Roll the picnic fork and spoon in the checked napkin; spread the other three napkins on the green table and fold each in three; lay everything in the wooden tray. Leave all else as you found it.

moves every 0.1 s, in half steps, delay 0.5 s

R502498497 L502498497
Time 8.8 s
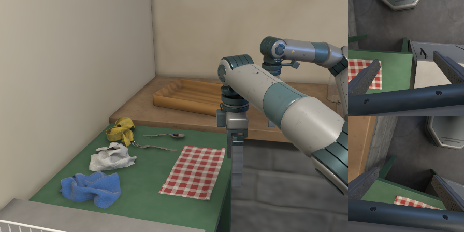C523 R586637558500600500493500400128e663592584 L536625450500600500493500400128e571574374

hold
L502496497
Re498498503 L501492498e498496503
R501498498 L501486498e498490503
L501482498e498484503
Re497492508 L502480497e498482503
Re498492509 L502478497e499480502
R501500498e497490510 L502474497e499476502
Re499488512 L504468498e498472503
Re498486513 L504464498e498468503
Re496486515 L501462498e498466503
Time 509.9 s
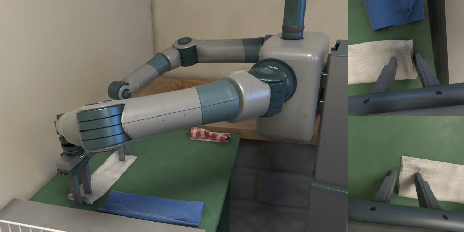C523 R448672557498600496465496406043e513582611 L421672493501600503464503407044e463575422

hold
R503504500499500502460 L504504501501498498460
R502504497499500502460 L505504504501498498460
R500502493499500502460 L505504506501500498465
R501504496501500498493 L503504502
R501504496501500498495 L505504504
R500504493501500498495 L507506508
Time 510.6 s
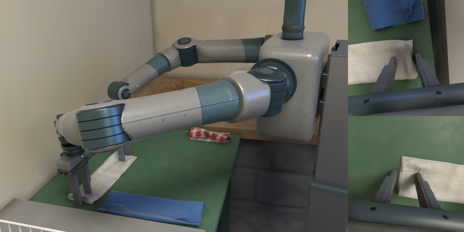C523 R448672557499600497465496406043e513582611 L421672493501600503464504407044e463576422

R499504492500500500495 L507506510
R500504493 L507504510
R499504492 L507504510
R499504492 L507504508
R500504493 L505504506
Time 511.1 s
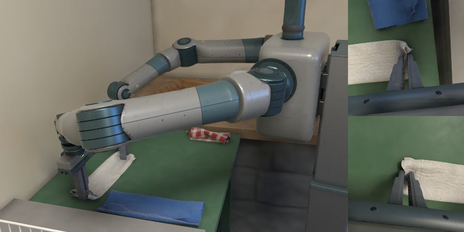C523 R447672555498600496465495406006e512582609 L422672494502600505465505407008e462576423

R502502494
L505504504
hold
R503504500
hold
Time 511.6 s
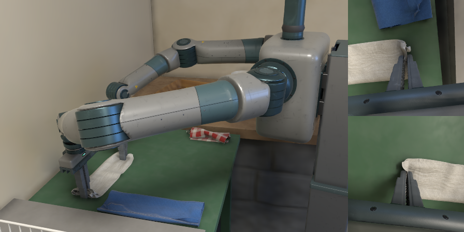C523 R446672554498600496465496406003e512582608 L422672496502600504465504407008e462576424

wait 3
R504502501 L504504501499498502500
R504502501498498499500
L504502501500500500500
R504494501494498501500 L504494501504500498500
R504486501490500503500 L504486498507500498500
R504478501486500505500 L504478498510500497500
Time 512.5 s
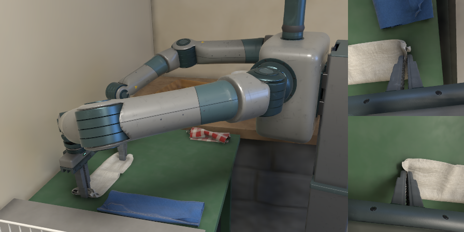C523 R446672553498600496465496406003e512582608 L422672497502600504465504407008e462576424

R506472502485500506500 L504470498510500497500
R507464500485500506500 L507464498508500496500
R509460502486500505500 L508458499507500498500
R508454499488500503500 L507456498504500498500
R508452499488500503500 L507454498504500498500
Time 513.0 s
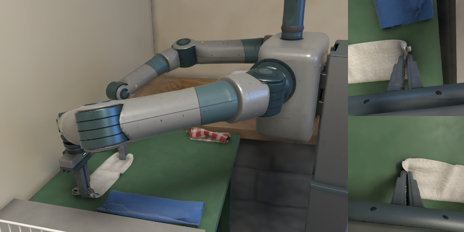C523 R446671554497600492466491406003e513582611 L423671496502600507465507407007e463576422

R511448498 L510448497e506478492
R513444500493500502500 L512442497
R514440498 L514440498
R514442498 L514442498
R511458498 L511458498
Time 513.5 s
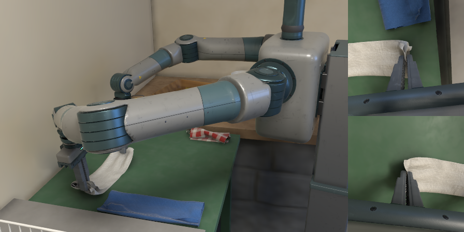C523 R447662553494598482467481408003e516579619 L423663496504599512465513407007e465574418

hold
hold
hold
hold
hold
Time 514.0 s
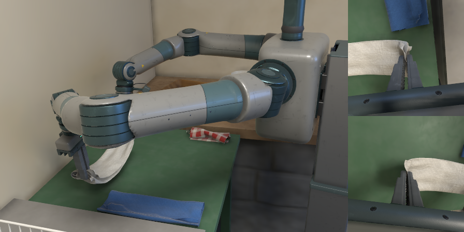C523 R449652553493598479467478408003e518574623 L425652495504599513465513407007e466570416

hold
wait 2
R504476501 L504474501499498502500
R509452502 L509450502495496504500
R510430503 L510428503492496504500
R513424502 L513424502490496503500
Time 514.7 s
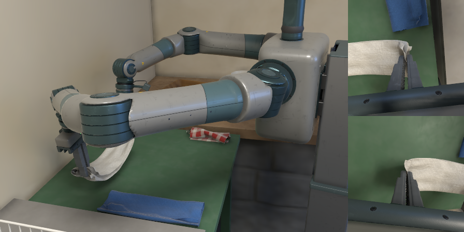C523 R450651553493598479467478408003e518573623 L426651495505599512465513407007e467569415

R512424504 L513424502489496502500
R510430503 L510430503490496503500
R508450503 L509450502
L504472501
L504490501497500500500
hold
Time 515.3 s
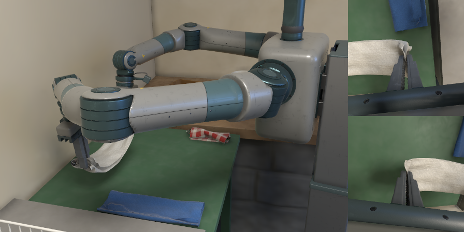C523 R451640553493598479467478408003e519566624 L427640495503600509467509406007e467564416

hold
hold
B500500498
L503496500 B500500492
B500500483
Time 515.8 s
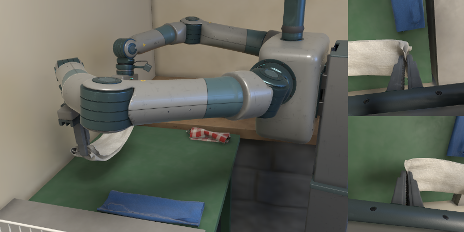C523 R452632554493598479467478408003e520563625 L428632496502600505469505405007e467561417

B500500474
B500500465
B500500457
R504496501499500502500 B500500449
B499500441
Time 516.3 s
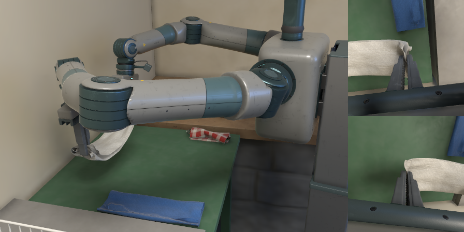C523 R452633555493598480466478409003e523563626 L427632498502600505467505406007e465561420

B499500435
B499500429
B500500425
B500500420
B500499418
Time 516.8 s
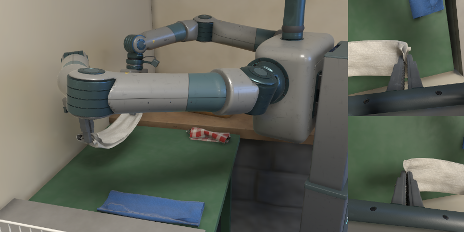C523 R460633578490598481452478415003e542563638 L427632525502600504453505412007e451561444

B499499416
B499500415
B500500415
R502498497 B500500416
B500500418
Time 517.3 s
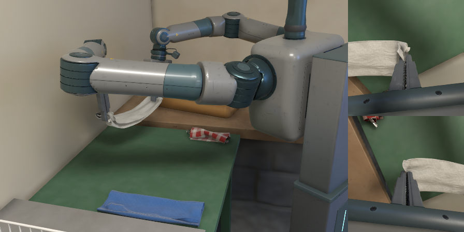C523 R479632610485597484434478429003e570563648 L434632566503600504434505425003e439561479

B499500421
B499500426
B499500431
B500500437
B500500444
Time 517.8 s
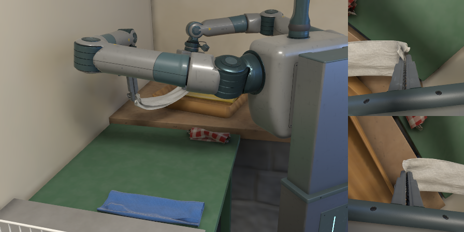C523 R518632645480597489414478455003e621563651 L461632619504600502413505452003e437561540

L501500498501500498500 B500500451
B500500459
B500500467
L502496497 B500500476
B500500485
